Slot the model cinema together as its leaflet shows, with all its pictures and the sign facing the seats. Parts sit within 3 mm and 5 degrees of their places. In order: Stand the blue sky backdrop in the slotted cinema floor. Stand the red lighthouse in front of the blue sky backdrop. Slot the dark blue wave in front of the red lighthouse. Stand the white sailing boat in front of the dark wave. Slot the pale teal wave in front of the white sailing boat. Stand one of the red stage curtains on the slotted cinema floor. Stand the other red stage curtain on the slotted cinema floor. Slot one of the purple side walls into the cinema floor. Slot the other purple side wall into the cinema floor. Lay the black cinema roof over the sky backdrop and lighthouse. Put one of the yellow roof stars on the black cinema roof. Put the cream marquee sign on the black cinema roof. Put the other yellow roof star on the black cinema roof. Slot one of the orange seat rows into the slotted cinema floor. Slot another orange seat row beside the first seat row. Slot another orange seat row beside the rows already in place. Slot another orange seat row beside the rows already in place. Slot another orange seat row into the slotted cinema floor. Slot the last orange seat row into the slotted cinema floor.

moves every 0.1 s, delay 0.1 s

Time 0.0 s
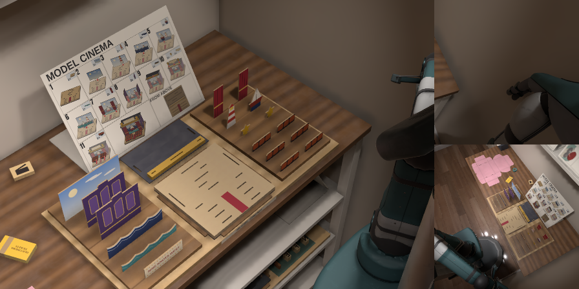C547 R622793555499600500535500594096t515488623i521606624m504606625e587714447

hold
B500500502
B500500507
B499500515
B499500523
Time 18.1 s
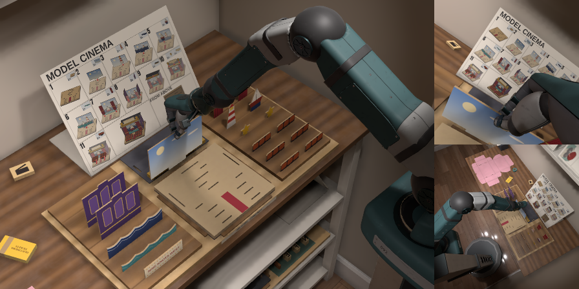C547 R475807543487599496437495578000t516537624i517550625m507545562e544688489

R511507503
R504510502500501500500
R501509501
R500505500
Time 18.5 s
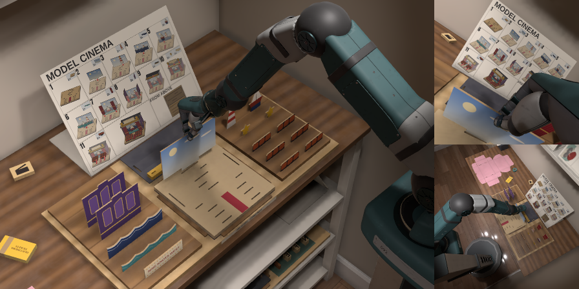C547 R479810544487599495439496579000t516537624i517550625m507545562e544689490

hold
hold
hold
R499500499501498499500
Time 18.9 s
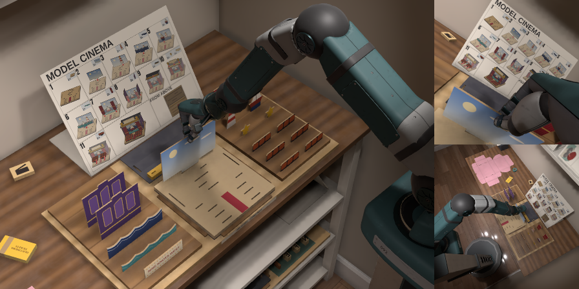C547 R479811544487599495439496579000t516537624i517550625m507545562e544689491

R498501498503496498500
R498502498
R499502499
R500503500500500500500
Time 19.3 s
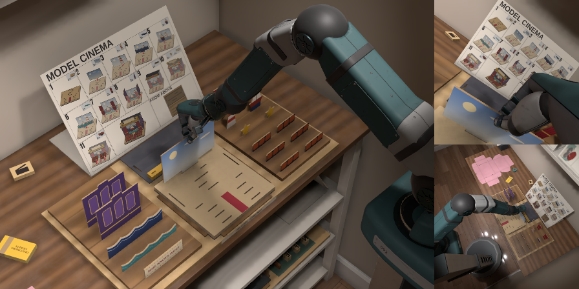C547 R478812544489599497436495577000t516537624i517550625m507545562e543690490

R500504500
hold
hold
hold
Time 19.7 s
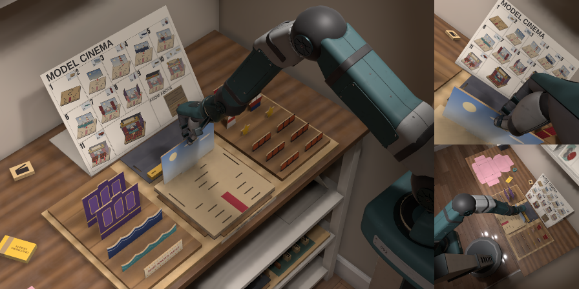C547 R478813544489599497436495577000t516537624i517550625m507545562e543691491

R501501500
R501502500
R501504500
R501506500
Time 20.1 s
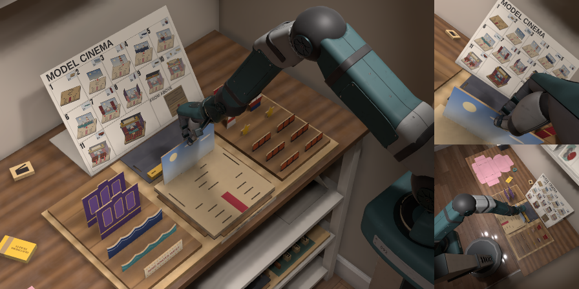C547 R478814544489599497436495577000t516537624i517550625m507545562e543691491

hold
hold
R501500500
hold
hold
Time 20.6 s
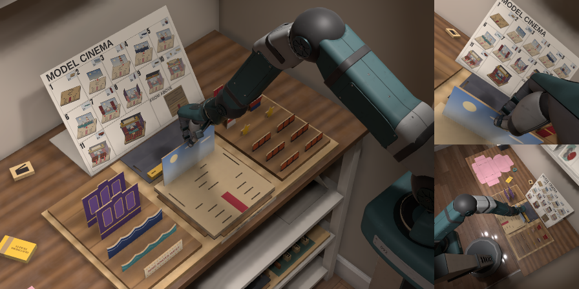C547 R479815544489599497436495577000t516537624i517550625m507545562e542692491

hold
Rt501505499i500499500
Rt499500500i500501500
Rt500498500i500502501
Rt500496500i499504501
Rt500491500i498513501m500499503
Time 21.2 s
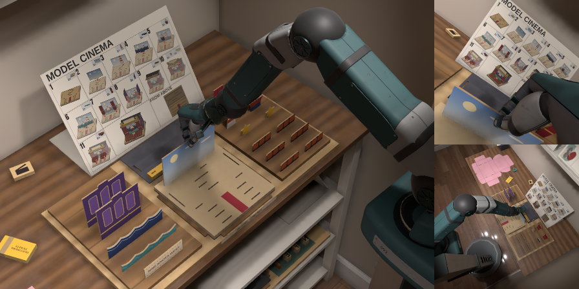C547 R479815544489599497436495577000t516536625i517551625m507545562e543692491

Rt500490500i497518501m500499507
Rt500496500i499509500m500499509
Rt500503500i500502499
Ri500497499m500500505
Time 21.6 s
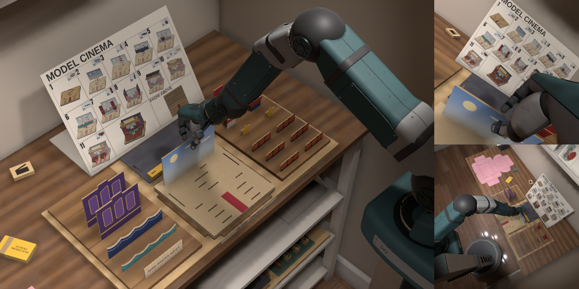C547 R479815544489599497436495577012t516527625i515565627m507543569e543692491

Ri500497499
R500496500
R500488500t499501500
R501483501
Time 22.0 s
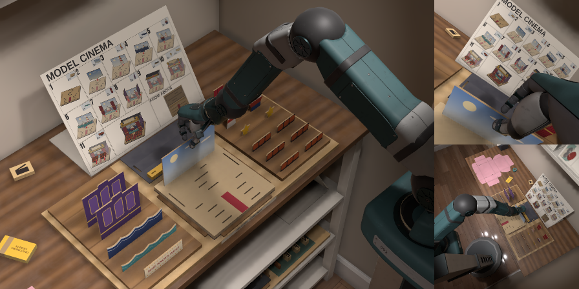C547 R479814544489599497436495577006t516531625i515562626m507543573e543692491

R503483502501500499500m499500501
R507488509502499498500
R514494520504499497500m500500501
R522498531505498495500
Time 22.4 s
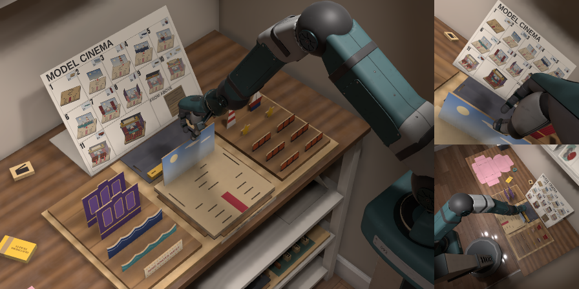C547 R480808545490599499436494576005t515532625i515562625m506543574e545687490

R528500539506498494500
R530503544507497493500
R531507545508497493500
R531510545508497493500
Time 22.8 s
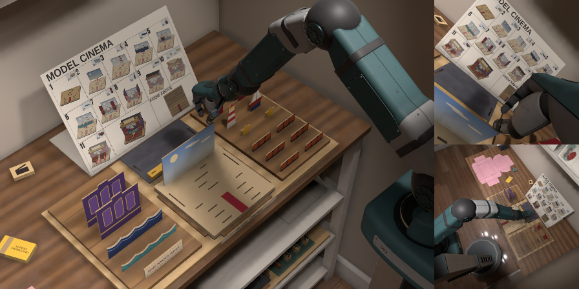C547 R492808563499600508432493573005t515532625i515562625m507543574e551691498

R531511544507497493500
R527511537506497493500
R521509528505498495500
R513505517503499497500
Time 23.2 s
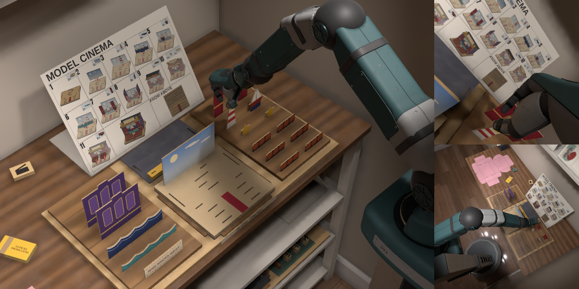C547 R503813580508598517428493570005t515532625i515562625m507543574e555697505

R507502508
R502500502
hold
hold
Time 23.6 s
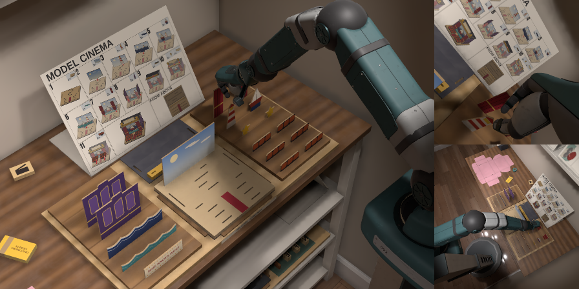C547 R506814583509598519428494569005t515532625i515562625m507543574e556698506

R500509500501499500500
R500517500t500506500i500495500
R500519500501499499500
R500513501t500506500i501495500
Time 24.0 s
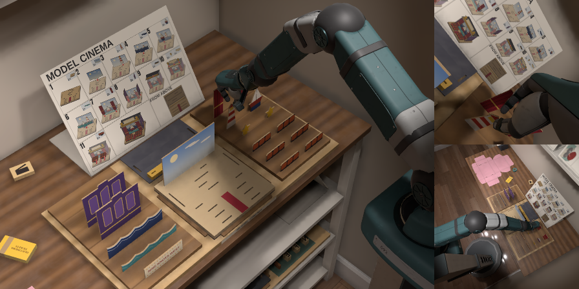C547 R506818583509598520427493569002t515534625i516560626m507543574e555700507

R500507500t500506500i501494500
Rt500506500i501495500
Ri500494500
Rt501505498i501496498m500500499
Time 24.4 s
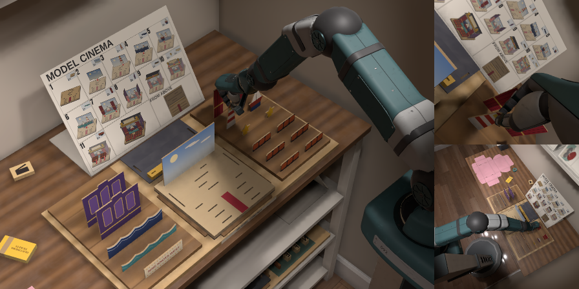C547 R506821583510597520427493568000t515540625i516555626m507543575e555703508

Rt501508496i501492496m500500497
Rt502511496i502491496
R500499500t501511496i501492496m500500497
R500492500t501509497i501492497m500500497
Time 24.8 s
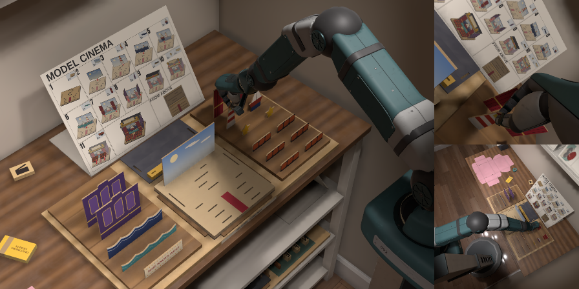C547 R506821583510597520427493568000t515541624i516554626m507543572e555703508

R500484500i501492497m500500497
R501480499m500500497
R503479496t501507497m500500497
R508479490501501501500
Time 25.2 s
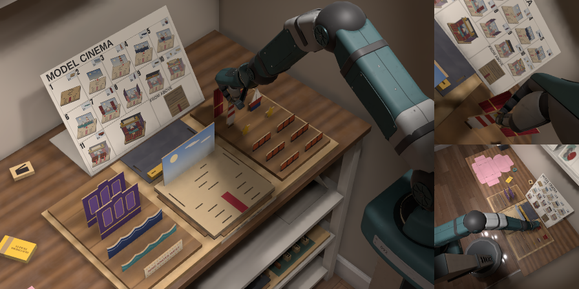C547 R506815583510597520427493568000t515541624i516554626m507544568e555699506

R514479482502502503500m500500497
R520480476503502503500
R523483473503502503500t501508498m500500497
R521495474503502503500
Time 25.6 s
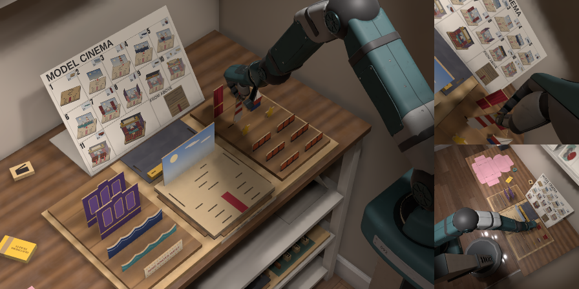C547 R513805574506597524429487570000t515541624i516554625m507544565e560685501

R517508478502502503500
R512518486m500501499
R507519492501500501500
R504513496501500500500
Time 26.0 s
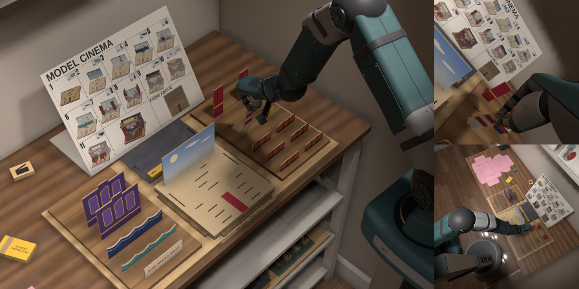C547 R518809567504596526431483571000t515541624i516554625m507544563e561684500

hold
hold
hold
B501500500
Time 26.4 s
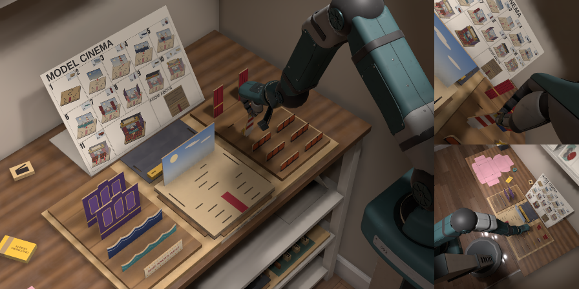C547 R519812567503596527431483570000t515541624i516554625m507545563e560686501

B508500500
B522500500
B537500500
B550500500
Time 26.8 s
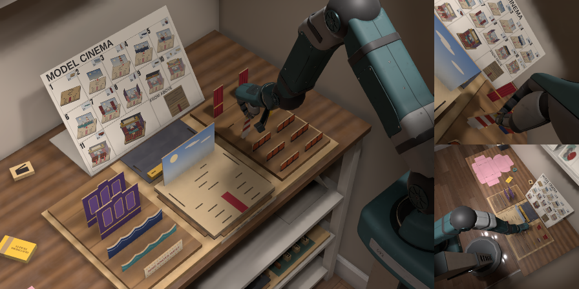C547 R515812563503596527431483570000t515541624i516554625m507545563e557686499

B557500500
B560500500
B558500500
B552500500
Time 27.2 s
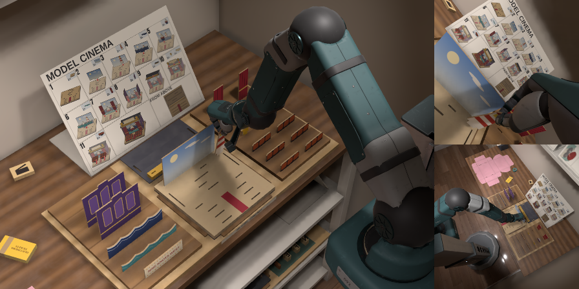C547 R498812547504596527431483570000t515541624i516554625m507545563e541686484

B540500500
R501500501 B525500500
hold
hold
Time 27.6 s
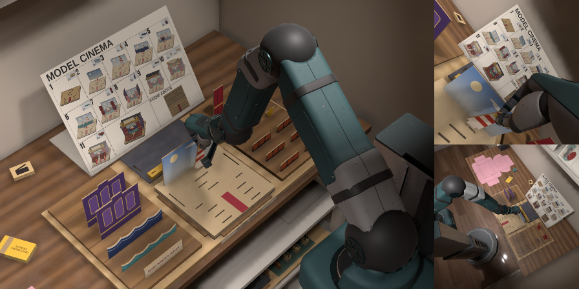C547 R486812537504596527431483570000t515541624i516554625m507545563e528686472

hold
hold
hold
hold
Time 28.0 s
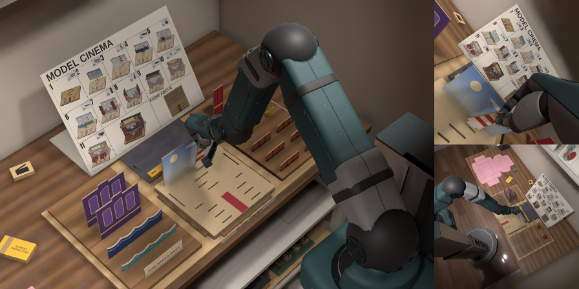C547 R487812538504596527431483570000t515541624i516554625m507545563e528686472

hold
R504502505501501500500
R506503510501502500500
R507505512501502501500
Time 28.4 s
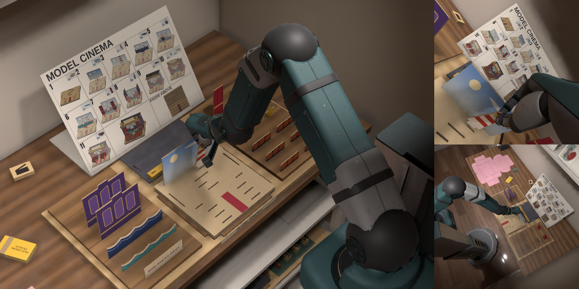C547 R488812539504596527432482571000t515541624i516554625m507545563e528687473

R506506511501502501500
R504508507
R501509503
R500507501
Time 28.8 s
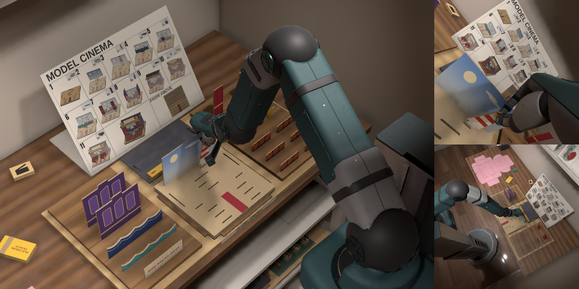C547 R490815543504596528433481572000t515541624i516554625m507545563e529690475

R500504500
hold
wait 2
R499500500
hold
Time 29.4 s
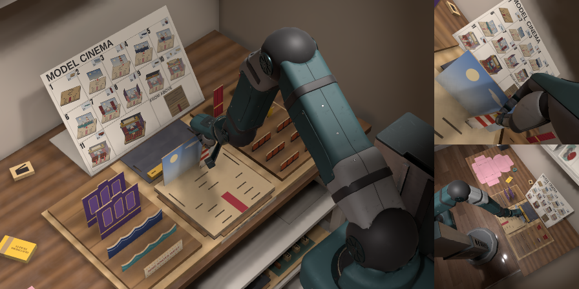C547 R490817543504596528433481572000t515541624i516554625m507545563e528692476

R499502499
R500503499
R500503500
R500503501
